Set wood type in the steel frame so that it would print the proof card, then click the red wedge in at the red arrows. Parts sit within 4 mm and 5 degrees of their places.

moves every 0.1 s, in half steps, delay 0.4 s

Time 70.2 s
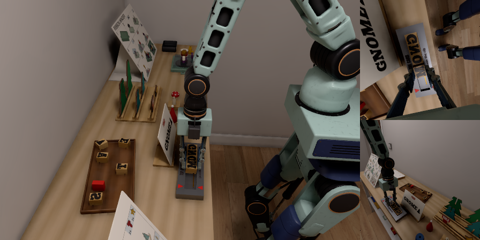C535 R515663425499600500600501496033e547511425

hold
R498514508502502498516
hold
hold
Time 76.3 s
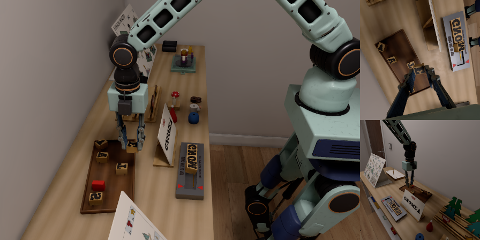C535 R476643420499600501600501492033e543516422

R612520496502498498500
R582528499
R548536500
R522538499
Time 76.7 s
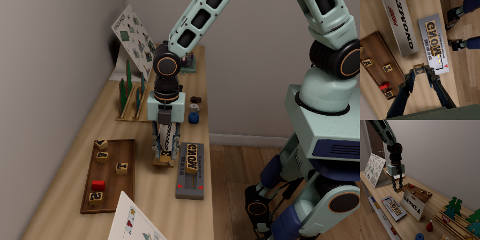C535 R502647417499600500600501492033e554506421

R506532500
R500520500
hold
hold
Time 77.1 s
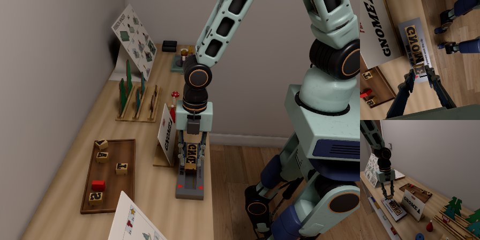C535 R514653417500600501600500493033e556505420

hold
hold
R498504498
R496508494
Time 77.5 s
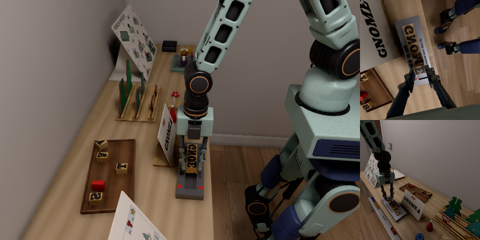C535 R514656417500600501600500493033e553507419

R496520496
R498530500
R500536502498500498500
R498536502
R498522500
